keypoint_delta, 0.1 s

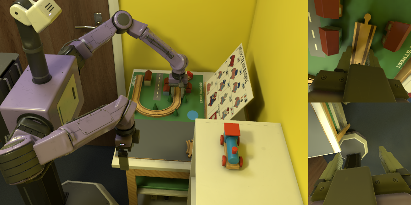R -99 890 756, 0 100 0, -11 0 -99, 94. L 115 1122 1363, 0 100 0, 100 0 -9, 40. Base. Camera 1882, 0 65 76, 100 1 0

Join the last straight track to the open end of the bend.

R500500500 L500500500514500499486500502 B500500500
